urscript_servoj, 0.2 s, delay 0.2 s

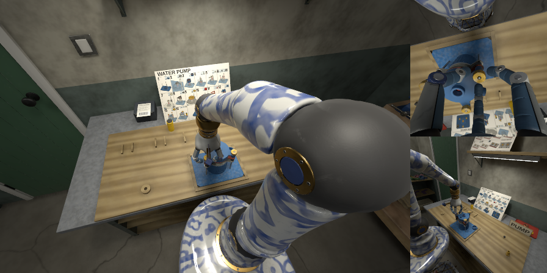R joints -6 -6 0 132 0 53 -40, 345 35 168, 1 1 -100, 69 73 1, 35, tips 0 -25 146, 23 13 146, -22 13 147. Torso joints 525. Base. Camera 14 131 705, 62 -17 -77, -26 -97 0
servoj([-0.1130, -0.0980, 0.0028, 2.3109, 0.0070, 0.9165, -0.7045])
rq_move(192)
set_thumb([0.000, -0.025, 0.146])
set_index([0.023, 0.013, 0.146])
set_middle([-0.022, 0.013, 0.147])
set_torso([0.525])
set_base([0.000, 0.000, 0.0000])

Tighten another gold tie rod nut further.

servoj([-0.1129, -0.0977, 0.0028, 2.3107, 0.0069, 0.9164, -0.7035])
rq_move(219)
set_thumb([0.000, -0.016, 0.147])
set_index([0.016, 0.010, 0.146])
set_middle([-0.014, 0.009, 0.147])
